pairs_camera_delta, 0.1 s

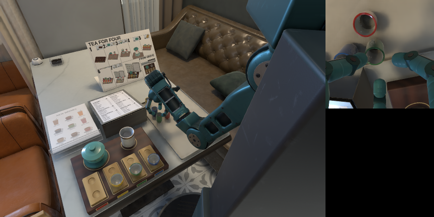R -20 14 909, -2 73 68, -19 67 -72, 39, tips 0 -28 153, 24 14 152, -24 14 152. Base. Camera 726, 2 -72 -69

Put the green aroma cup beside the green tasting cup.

position x=+2 y=+0 z=+13 rotation rx=+0.5 ry=+0.8 rz=+0.6 grip=+1 thumb thumb_x=+0 thumb_y=+1 thumb_z=+0 index index_x=+0 index_y=+0 index_z=+0 middle middle_x=+0 middle_y=+0 middle_z=+0 | base forward=+0 left=+0 turn_left=+0.0
